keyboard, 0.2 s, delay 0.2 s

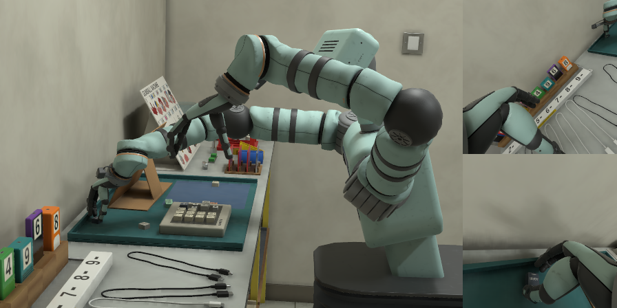R -326 586 1884, -17 98 -12, -60 0 80, 34, tips 13 16 104, 17 62 105, 3 63 105. L -45 300 1353, 0 100 0, 100 0 -8, 81, tips 13 10 103, 18 -89 104, 3 -90 105. Base. Camera 616, 1 22 98, 100 -3 0

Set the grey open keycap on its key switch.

R> x1 index 0 -1 0 middle 0 -1 0
